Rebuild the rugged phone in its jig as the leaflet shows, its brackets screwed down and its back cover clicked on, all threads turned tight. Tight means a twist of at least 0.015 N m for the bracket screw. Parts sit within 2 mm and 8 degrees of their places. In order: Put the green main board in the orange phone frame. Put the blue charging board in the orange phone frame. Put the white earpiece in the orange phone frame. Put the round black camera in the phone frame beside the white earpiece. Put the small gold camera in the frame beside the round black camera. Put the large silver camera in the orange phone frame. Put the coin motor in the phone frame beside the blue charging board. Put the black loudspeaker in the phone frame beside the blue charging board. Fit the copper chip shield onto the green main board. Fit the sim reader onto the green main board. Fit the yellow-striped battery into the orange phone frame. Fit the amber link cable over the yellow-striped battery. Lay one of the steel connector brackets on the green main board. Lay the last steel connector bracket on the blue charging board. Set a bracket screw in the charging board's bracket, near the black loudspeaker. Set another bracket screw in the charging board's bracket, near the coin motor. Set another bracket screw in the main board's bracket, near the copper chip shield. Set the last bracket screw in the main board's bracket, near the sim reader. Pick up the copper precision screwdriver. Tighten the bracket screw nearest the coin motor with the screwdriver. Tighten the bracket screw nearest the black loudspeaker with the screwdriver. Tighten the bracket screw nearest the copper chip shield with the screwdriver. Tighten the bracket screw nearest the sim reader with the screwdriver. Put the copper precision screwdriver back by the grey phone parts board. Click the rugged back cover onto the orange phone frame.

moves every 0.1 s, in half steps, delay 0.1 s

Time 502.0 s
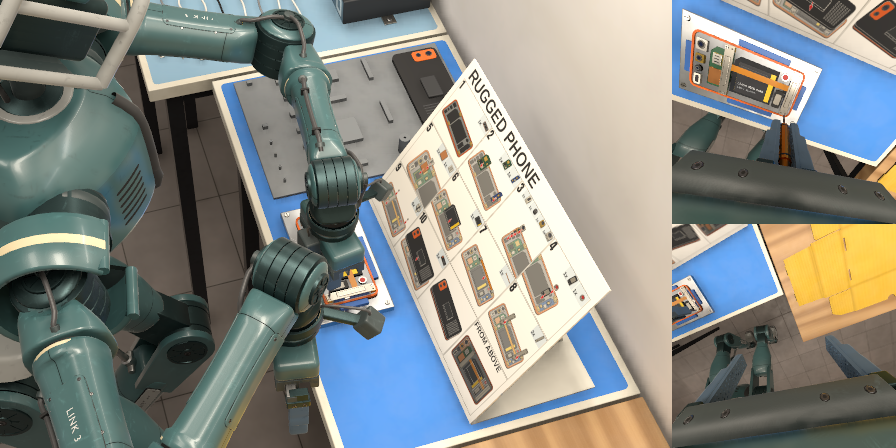C552 R494781407500600500514500401110e456755350 L506823473501600500554500416012e487777545

L500500500500380500500
L500498500500380500500
L500500500500386500500
L500506500500428500500e492528492
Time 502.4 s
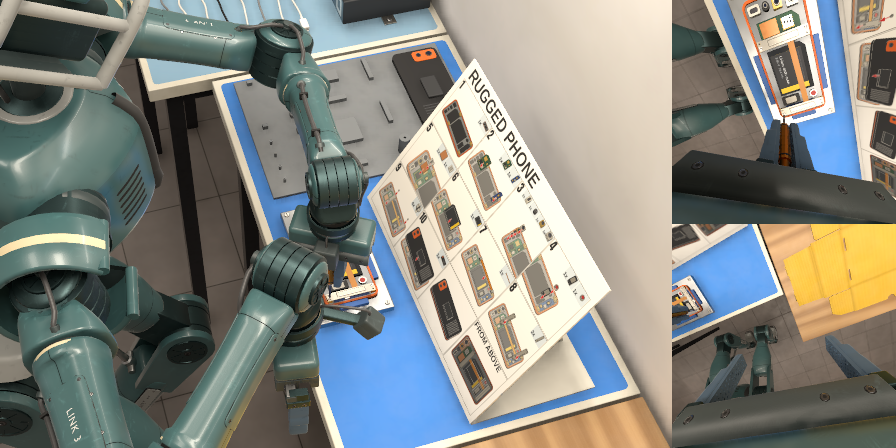C552 R494781407500600500514500401110e456755350 L506823473500600500600500498012e485782543

L500508500501482498500
L500506500501544498500
L500506500500594500500
L500506500500618500500
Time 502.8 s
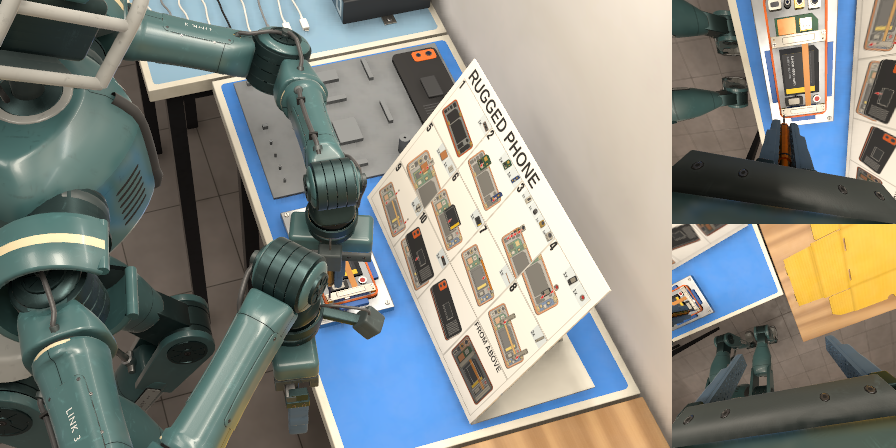C552 R494781407500600500514500401110e456755350 L506823473501600501599499486012e485784543

L500506500500622500500e506478507
L500506500500624500500
L502506501500624500500
L500506500500624500500
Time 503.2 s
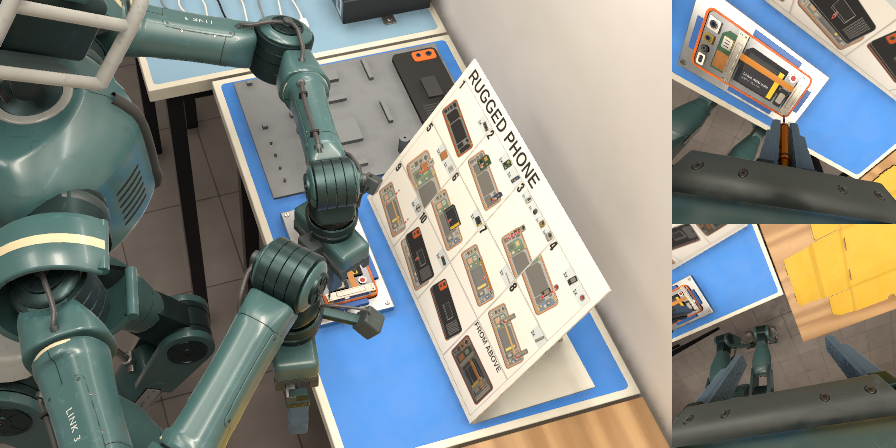C552 R494781407500600500514500401110e456755350 L506823473501600500552500414012e486780544

L500504500500624500500e505478504
L500504500500624500500
L500506500500624500500
L500506500500622500500
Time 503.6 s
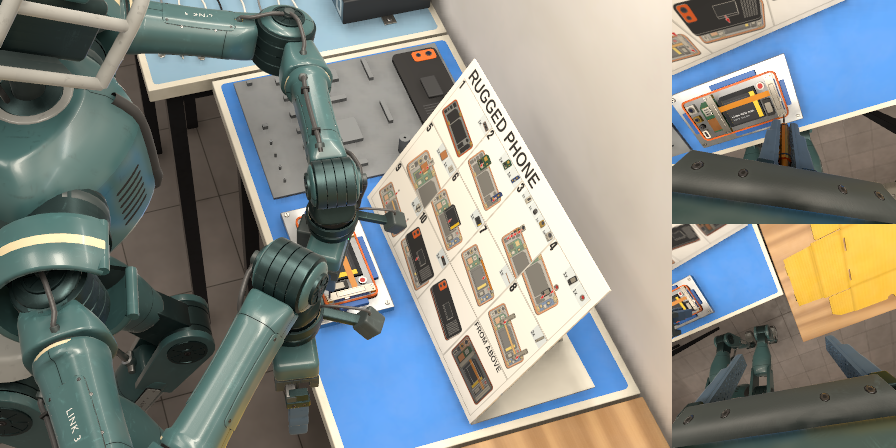C552 R494781407500600500514500401110e456755350 L506823473501600500466500406012e487776545

L500504500500624500500
L500504500500624500500e502484505
L500506500500624500500
L500504500500622500500
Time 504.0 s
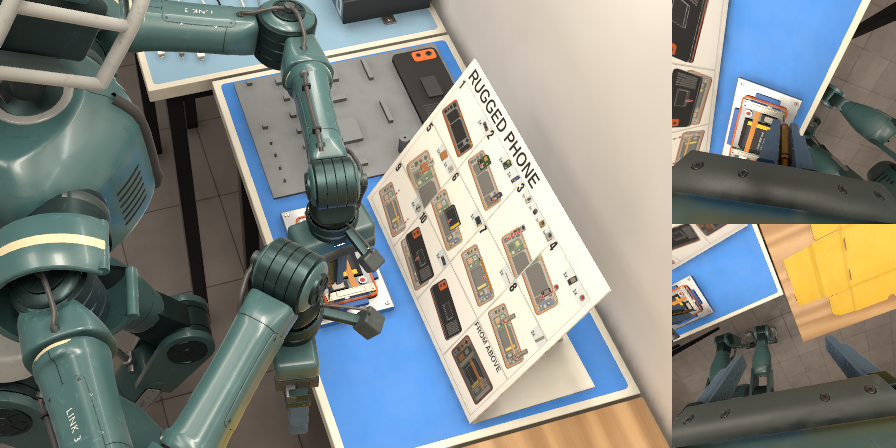C552 R494781407500600500514500401110e456755350 L506823473501600500405501468012e487773545

L500504500500622500500
L500504500500622500500e502486501
L500504500500624500500
L500504500500626500500
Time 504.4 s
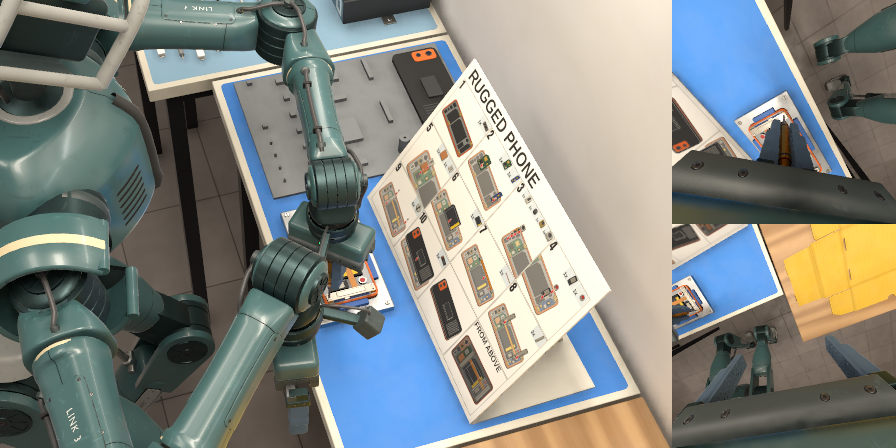C552 R494781407500600500514500401110e456755350 L506823473501600501415500553012e488771546

L500504500500624500500
L500504500500624500500e501488503
L500504500499622502500
L501504498499624502500
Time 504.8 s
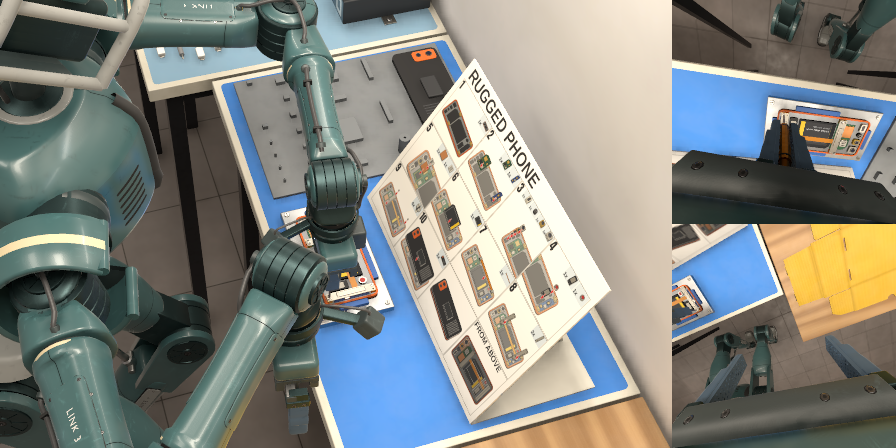C552 R494781407500600500514500401110e456755350 L506823473501600501500499600012e488768546

L501504498500622500500
L500504500498624499500e500490504
L500504500500616500500
L500504500500574500500
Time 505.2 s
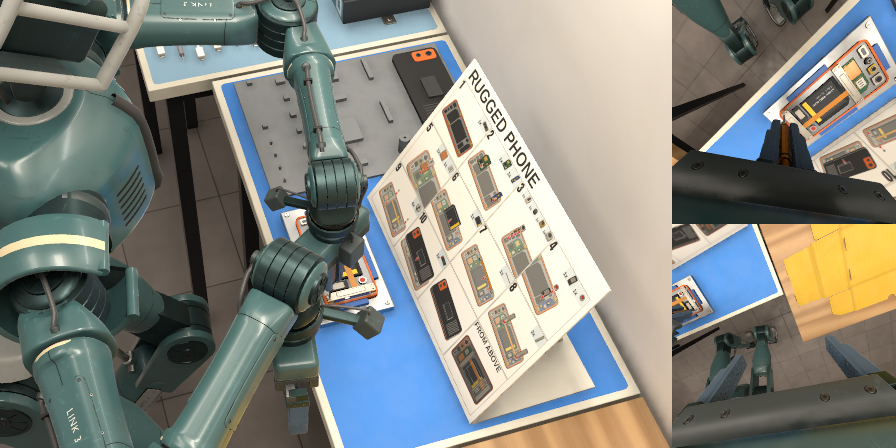C552 R494781407500600500514500401110e456755350 L506823473501600501570499571012e488767545

hold
hold
hold
L500500500
L500496500499494502500
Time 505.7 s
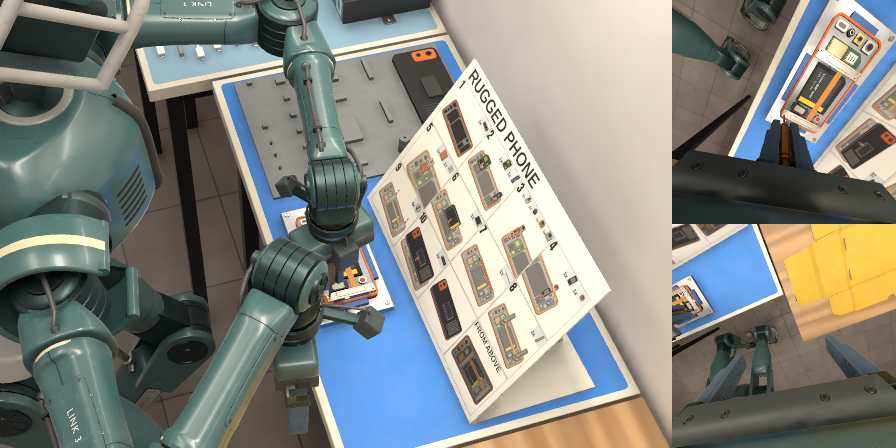C552 R494781407500600500514500401110e456755350 L506823473501600501584499555012e488766545

L500496500499452502500
L502498501500406500500
L502500501500384500500
L500500500500380500500e499500502
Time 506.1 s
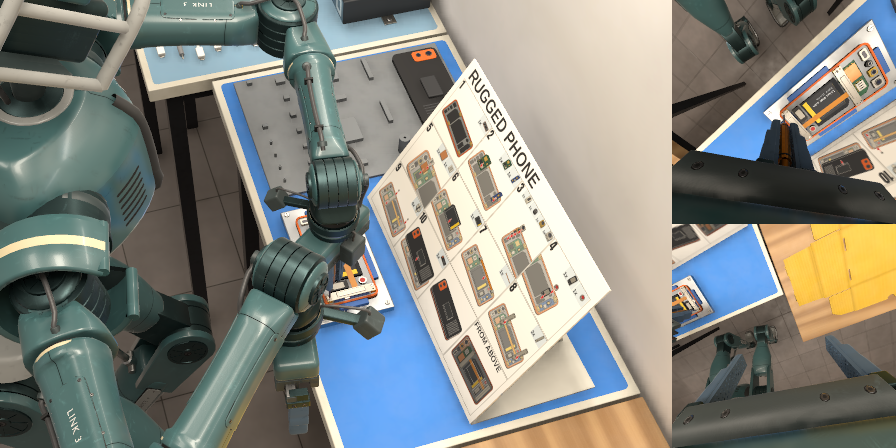C552 R494781407500600500514500401110e456755350 L507823473500600500551499586012e488767546

L499500502500378500500
L499500502500380500500
L498502499502380501500
L500500500502378501500
